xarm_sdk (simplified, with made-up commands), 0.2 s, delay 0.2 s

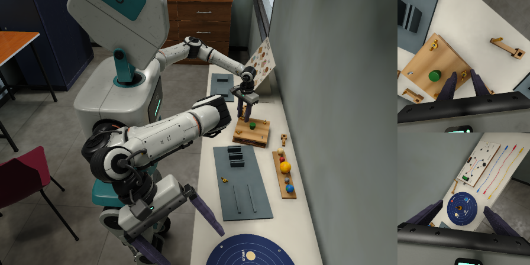R 312 -464 403, 55 -15 -82, -78 -42 -45, 128. L 488 429 59, 0 0 -100, -68 74 0, 43. Base. Camera 351 -745 986, -6 74 -67, 100 8 -1
right.set_servo_cartesian([311.6, -464.4, 402.7, -151.0, -20.6, -72.8])
right.set_gripper_position(850)
left.set_servo_cartesian([488.0, 428.8, 58.7, 179.9, 0.1, -137.5])
left.set_gripper_position(284)
base.move(0.0, 0.0, 0.0)

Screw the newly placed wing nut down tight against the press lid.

right.set_servo_cartesian([311.6, -464.4, 402.8, -151.0, -20.6, -72.8])
left.set_servo_cartesian([487.2, 428.4, 59.9, 180.0, 0.1, -83.7])
